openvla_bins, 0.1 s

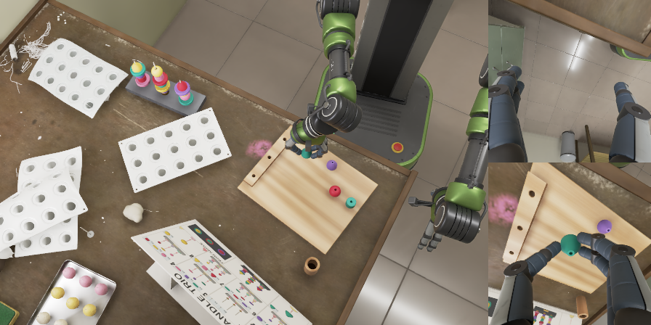R 172 -31 1362, 8 38 92, 100 2 -9, 22, tips 0 -20 145, 12 19 146, -12 20 147. L 484 148 1276, 6 37 93, 28 -90 35, 126, tips 0 75 145, 12 -74 147, -12 -74 147. Camera 1357, -6 -38 -92

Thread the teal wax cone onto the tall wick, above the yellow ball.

111 117 128 128 128 128 15 128 128 128 128 128 128 128 128 128 128 128 128 128 128 128 255 128 128 128 128 128 128 128 128 128
